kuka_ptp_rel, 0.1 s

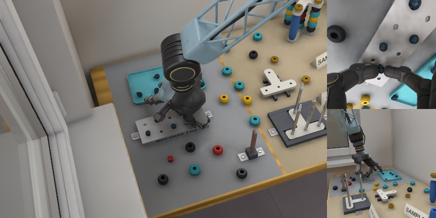R joints -2 48 42 109 -63 42 48, 634 337 806, 18 -4 -98, 81 58 12, 8, tips 0 -17 158, 30 112 168, 0 14 160, -30 113 166. Torso joints 448. Base. Camera -47 462 1715, 62 -6 -78, -19 -98 -8

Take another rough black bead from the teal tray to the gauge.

GRIP(7.7)
SET_thumb({thumb_x 0.0, thumb_y -2.5, thumb_z 0.8})
SET_middle({middle_x 0.0, middle_y 2.0, middle_z 0.0})
